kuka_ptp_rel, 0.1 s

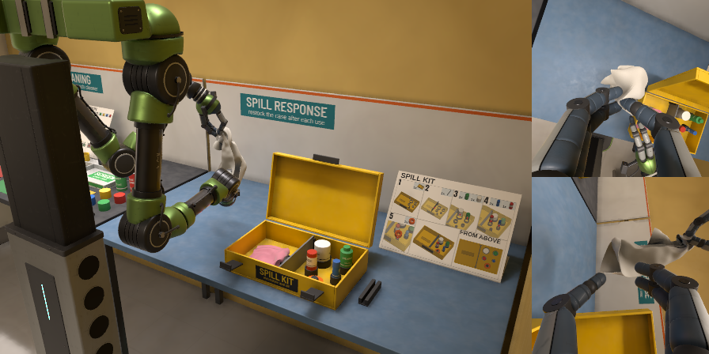R joints -2 -20 116 28 -59 -40, 511 -85 1088, 81 58 -7, 6 4 100, 40, tips 0 -29 145, 12 28 146, -12 28 147. L joints -20 23 117 26 -96 130, 585 9 1243, 37 0 -93, 23 -97 9, 0, tips 0 8 144, 12 -6 147, -12 -4 146. Torso joints 796. Base. Camera -726 -1048 1736, 78 50 -38, 54 -84 -1

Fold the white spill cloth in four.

R: PTP_REL {A1 -0.73, A2 0.96, A3 -0.82, A4 -0.53, A5 0.21, A6 0.83}
